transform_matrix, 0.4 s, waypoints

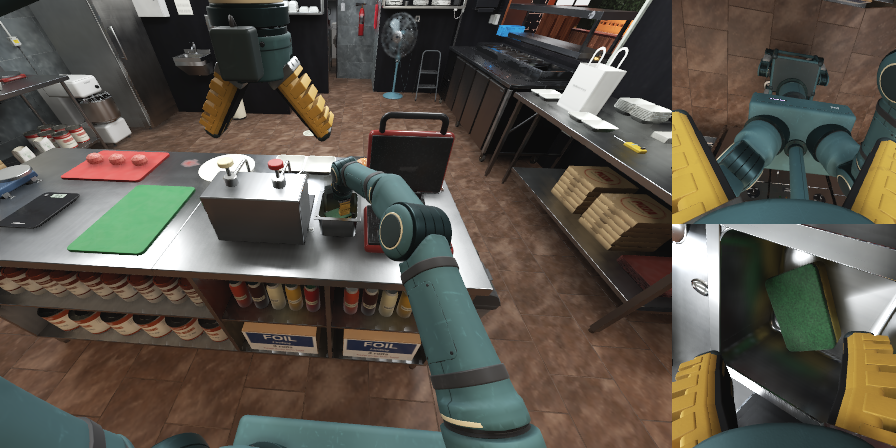R 799 42 129, 46 11 -88, -81 -35 -47, 68. L 380 104 546, 0 0 -100, 0 -100 0, 87. Camera 93 6 673, 73 5 -68, 7 -100 0
right matrix: 0.354 -0.812 0.465 0.799 -0.932 -0.347 0.105 0.042 0.076 -0.470 -0.879 0.129; gripper: 0.068
left matrix: 1.000 -0.001 -0.001 0.380 -0.001 -1.000 0.000 0.104 -0.001 0.000 -1.000 0.546; gripper: 0.087

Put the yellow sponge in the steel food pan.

right matrix: 0.355 -0.813 0.461 0.727 -0.932 -0.347 0.106 0.021 0.074 -0.468 -0.881 0.186; gripper: 0.066
left matrix: 1.000 0.000 0.000 0.379 0.000 -1.000 0.000 0.104 0.000 0.000 -1.000 0.546
